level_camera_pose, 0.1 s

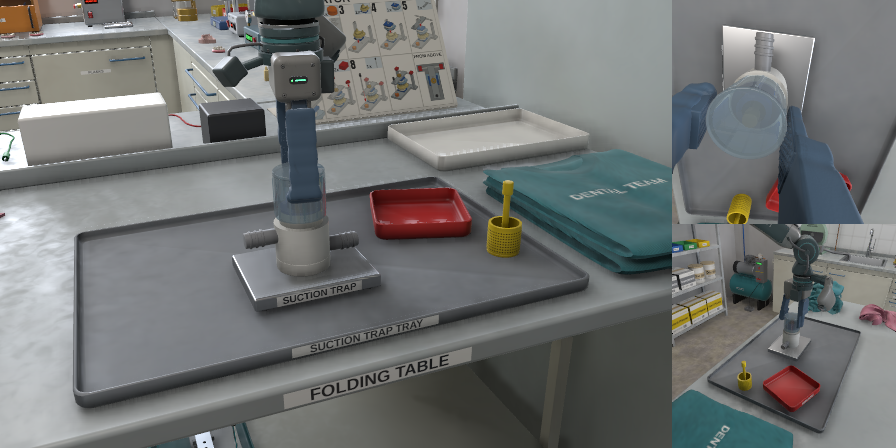R -53 254 716, -1 100 0, -18 0 98, 59. Base. Camera 379, -1 40 92, 100 3 0
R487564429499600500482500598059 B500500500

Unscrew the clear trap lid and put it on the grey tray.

R484564427500600501439499579049
